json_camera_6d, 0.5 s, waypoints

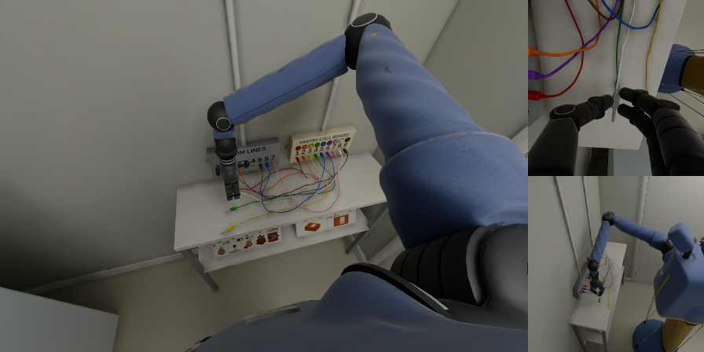R -141 71 846, -4 71 71, 32 68 -66, 7, tips 0 -16 176, 15 15 178, -15 13 178. Base. Head -22 48. Camera 801, 0 -67 -75
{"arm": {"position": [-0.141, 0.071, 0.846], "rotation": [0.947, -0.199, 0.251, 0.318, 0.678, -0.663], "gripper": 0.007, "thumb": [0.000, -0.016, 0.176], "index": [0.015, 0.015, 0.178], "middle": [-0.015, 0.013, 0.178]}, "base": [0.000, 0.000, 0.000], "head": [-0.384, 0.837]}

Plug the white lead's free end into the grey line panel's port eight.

{"arm": {"position": [-0.117, 0.046, 0.855], "rotation": [0.964, 0.250, -0.091, -0.235, 0.635, -0.736], "gripper": 0.000, "thumb": [0.000, 0.003, 0.167], "index": [0.015, 0.000, 0.171], "middle": [-0.015, 0.000, 0.172]}, "base": [0.000, 0.000, 0.000], "head": [-0.384, 0.837]}
